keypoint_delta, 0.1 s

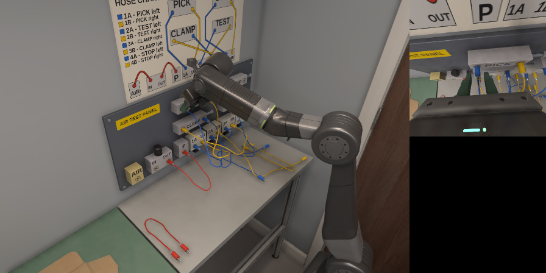R -59 472 859, -42 80 43, 71 0 70, 29. Base. Camera 804, 0 57 82, 100 0 0

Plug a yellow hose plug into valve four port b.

R530478475498500499497500499 B500500500
